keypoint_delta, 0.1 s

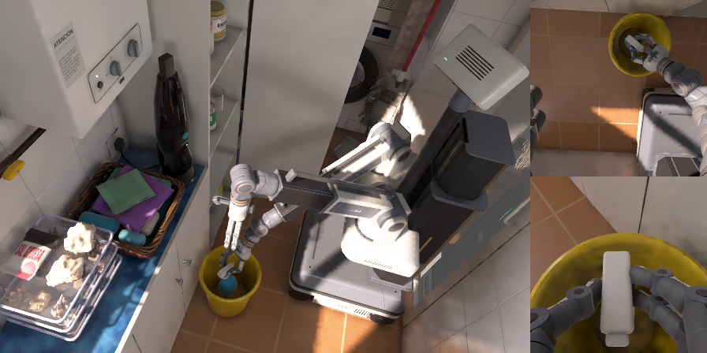R 11 1548 743, -49 75 -43, -66 0 75, 18, tips 0 -19 145, 12 16 146, -12 15 146. L 33 1078 669, 0 100 0, 25 0 97, 126, tips 0 75 145, 12 -74 147, -12 -74 147. Camera 1926, 9 77 63, 99 -11 0

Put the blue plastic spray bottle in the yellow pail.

R500514500491499511510499490t500525488i500482493m500482492 L501516500500499499500499499
